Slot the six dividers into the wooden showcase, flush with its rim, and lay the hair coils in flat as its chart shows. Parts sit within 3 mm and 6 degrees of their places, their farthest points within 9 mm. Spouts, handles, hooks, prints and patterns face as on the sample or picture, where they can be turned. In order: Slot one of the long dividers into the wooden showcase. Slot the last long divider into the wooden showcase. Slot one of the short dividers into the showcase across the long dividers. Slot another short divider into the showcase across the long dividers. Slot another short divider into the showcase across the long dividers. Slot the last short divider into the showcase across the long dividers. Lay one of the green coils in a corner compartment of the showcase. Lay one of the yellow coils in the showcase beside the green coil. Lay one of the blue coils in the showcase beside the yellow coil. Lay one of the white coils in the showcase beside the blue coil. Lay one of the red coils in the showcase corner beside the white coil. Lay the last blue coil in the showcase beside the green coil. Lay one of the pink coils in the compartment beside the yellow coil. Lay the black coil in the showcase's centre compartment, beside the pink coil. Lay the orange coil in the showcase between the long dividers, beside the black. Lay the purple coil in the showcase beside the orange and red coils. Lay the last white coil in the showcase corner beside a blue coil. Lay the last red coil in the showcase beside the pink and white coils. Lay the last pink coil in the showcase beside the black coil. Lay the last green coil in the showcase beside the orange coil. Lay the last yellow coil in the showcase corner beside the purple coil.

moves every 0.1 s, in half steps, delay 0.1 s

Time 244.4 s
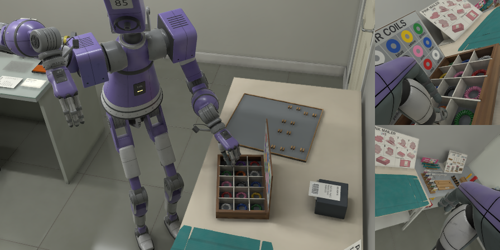C540 R399709522500600500543500410096t515488623i521606624m504606625r487607622e334684591 L523832584514595474442529576003t515466624i516440625m507457574r490460566e491805688

L538494597527514514500
L528498602523512511500
L515500604520512510500
L505500602520510508500
L495500605514508506500
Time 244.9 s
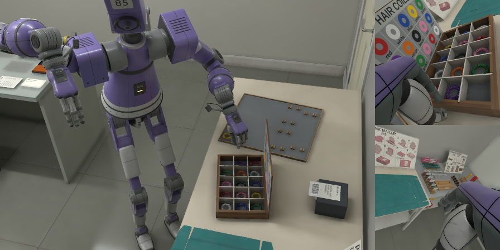C540 R399709522500600500543500410096t515488623i521606624m504606625r487607622e334684591 L531831611503600494449506586004t515467624i516439625m507457574r490460566e509787707

L487502605509504505500
L476512601
L469524591503500501500
L475540563
L486548536
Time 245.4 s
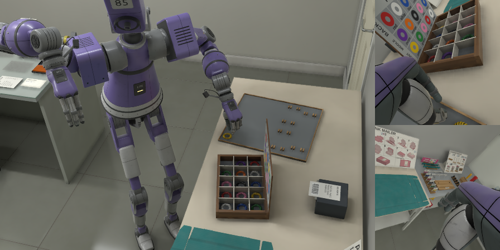C540 R399709522500600500543500410096t515488623i521606624m504606625r487607622e334684591 L526834636500600500452500588004t515467624i516439625m507457574r490460566e500770728

L495534513
L499512503
hold
hold
L500510500
L497522499
